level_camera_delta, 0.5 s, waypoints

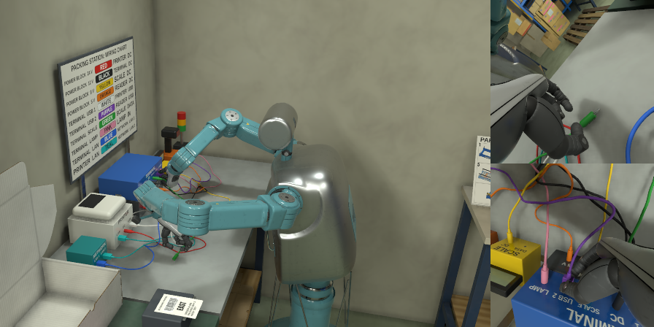R -310 859 1857, -69 14 71, 14 99 -6, 0, tips 17 40 123, 17 59 125, 7 45 65. L -192 948 1438, 2 100 7, -96 0 28, 13, tips 17 -27 107, 18 -67 108, 7 -43 74. Base. Camera 974, 2 40 92, 100 -4 0

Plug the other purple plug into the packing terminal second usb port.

R507500494500500501514t498487501i498509501m499499512 L500500500500500500501t500500500i499500500m500500500 B500500500
